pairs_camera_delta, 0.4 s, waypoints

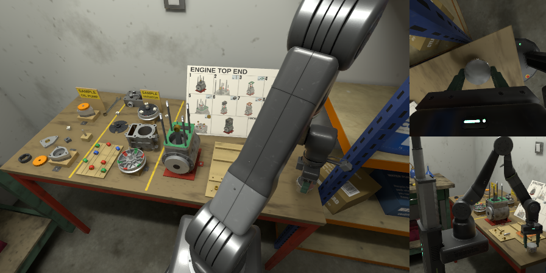R 373 171 732, 12 73 67, -45 64 -62, 59. Base. Head 9 46. Camera 1517, 0 -70 -72

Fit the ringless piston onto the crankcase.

position x=-111 y=-89 z=-53 rotation rx=-0.2 ry=-17.6 rz=-18.4 grip=-4 | base forward=+0 left=+0 turn_left=+0.0 | head pan=-0.2 tilt=-0.1
